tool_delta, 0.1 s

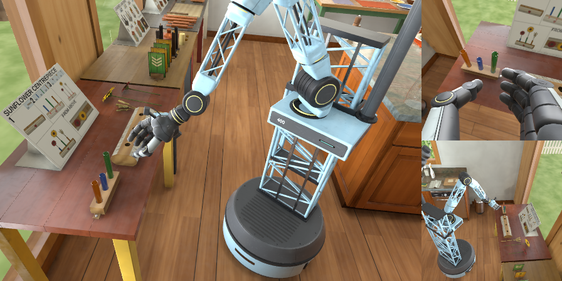R -212 695 788, -73 68 -11, -15 0 99, 36, tips 0 -31 176, 30 29 178, 0 29 178, -30 29 178. Base. Camera 881, 4 63 77, 100 -7 0

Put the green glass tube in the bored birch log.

R503502537500500500487t500507499i500496500m500496500r500497500 B500500500
